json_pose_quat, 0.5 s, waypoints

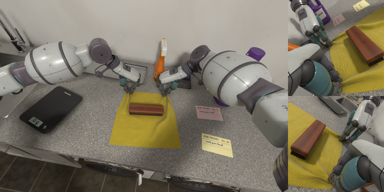R 823 -307 931, 0 -1 -100, -4 100 -1, 0, tips 21 53 153, 30 64 155, 6 60 155. L 795 -124 931, 0 0 -100, -24 97 0, 0, tips 21 -45 154, 30 -63 155, 6 -59 154. Base. Camera 354 -244 1473, 61 6 -79, 18 -98 7
{"right": {"position": [0.823, -0.307, 0.931], "rotation": [0.002, -0.020, 1.000, -0.003], "gripper": 0.000, "thumb": [0.021, 0.053, 0.153], "index": [0.030, 0.064, 0.155], "middle": [0.006, 0.060, 0.155]}, "left": {"position": [0.795, -0.124, 0.931], "rotation": [0.001, -0.121, 0.993, -0.001], "gripper": 0.000, "thumb": [0.021, -0.045, 0.154], "index": [0.030, -0.063, 0.155], "middle": [0.006, -0.059, 0.154]}, "base": [0.000, 0.000, 0.000]}

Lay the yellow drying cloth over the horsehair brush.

{"right": {"position": [0.814, -0.310, 0.951], "rotation": [0.001, -0.020, 1.000, -0.004], "thumb": [0.024, 0.077, 0.143], "index": [0.029, 0.049, 0.148], "middle": [0.007, 0.053, 0.150]}, "left": {"position": [0.787, -0.126, 0.950], "rotation": [0.000, -0.120, 0.993, -0.002], "thumb": [0.024, -0.073, 0.143], "index": [0.029, -0.044, 0.147], "middle": [0.007, -0.053, 0.151]}}
